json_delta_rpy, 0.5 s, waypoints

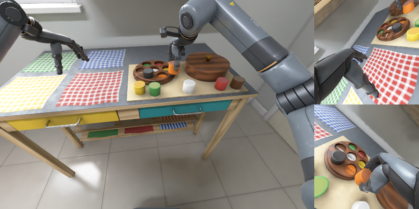R 648 -75 882, -1 0 -100, 99 14 -1, 43, tips 17 16 123, 26 75 125, 6 75 124, -13 42 56. L 601 331 906, 0 0 -100, -91 42 0, 96, tips 17 13 122, 29 -106 123, 6 -107 125, -18 -107 121. Base. Head 0 45. Camera 132 0 1149, 71 0 -71, 0 -100 0

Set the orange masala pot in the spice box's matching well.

{"right": {"position": {"x": 20.1, "y": 48.0, "z": -18.0}, "rotation": {"roll": -0.1, "pitch": -0.3, "yaw": -0.7}, "grip": 0.29, "thumb": {"thumb_x": 1.0, "thumb_y": 16.5, "thumb_z": -2.6}, "index": {"index_x": -1.0, "index_y": -7.6, "index_z": -1.1}, "middle": {"middle_x": 0.0, "middle_y": -8.3, "middle_z": -2.0}, "ring": {"ring_x": 0.1, "ring_y": 0.0, "ring_z": -0.1}}, "left": {"position": {"x": -0.2, "y": -0.4, "z": -0.5}}, "head": {"pan": 0.1, "tilt": 0.0}}
